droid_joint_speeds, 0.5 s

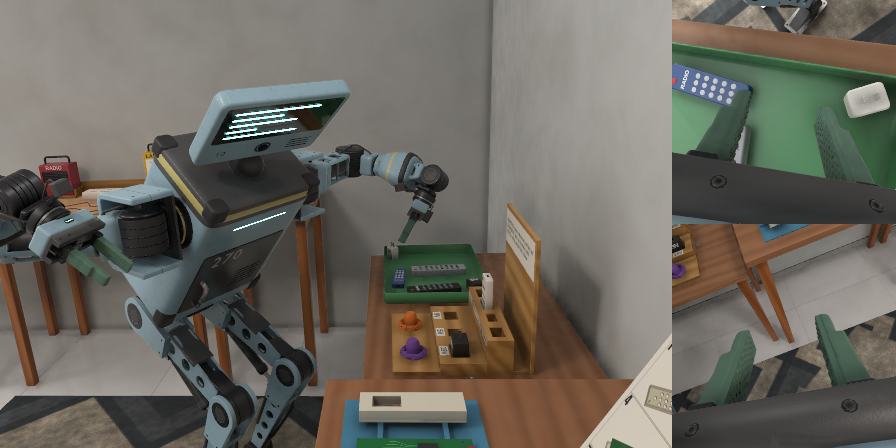R joints 130 131 -57 133 129 -63 -18, 335 -449 319, 73 32 -60, 40 -92 1, 50. L joints 128 109 -94 109 121 -98 30, 280 499 90, -23 -53 -82, -55 77 -34, 53. Torso joints 191. Base. Camera 1185 -879 643, -62 73 -29, 77 63 -5

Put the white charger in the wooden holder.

[0.00, 0.00, -0.02, 0.01, -0.01, 0.01, 0.00, 0.54, -0.22, -0.05, -0.09, -0.61, 0.14, -0.29, 0.51, 0.52, 0.004, 0.000, 0.000, 0.000]
